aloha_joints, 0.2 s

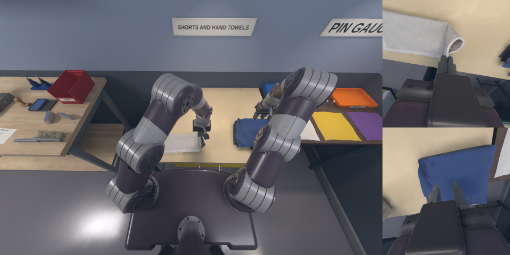R joints 28 52 -17 103 1 35 -29, 482 -416 974, 10 -5 -99, 1 -100 5, 34. L joints -38 38 9 102 -1 30 39, 385 -57 933, 1 1 -100, 0 -100 -1, 5. Torso joints 744. Base. Head 0 58. Camera 12 -3 1606, 53 0 -85, 0 -100 0
[-0.655, 0.668, 0.159, 1.788, -0.025, 0.526, 0.676, 0.05, 0.496, 0.907, -0.294, 1.797, 0.009, 0.616, -0.513, 0.36, 0.744, 0.000, 0.000, 0.000, -0.001, 1.011]

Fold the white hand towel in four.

[-0.573, 0.564, 0.171, 1.883, 0.065, 0.497, 0.525, 0.07, 0.496, 0.906, -0.294, 1.798, 0.008, 0.615, -0.512, 0.36, 0.744, 0.000, 0.000, 0.000, -0.001, 1.011]
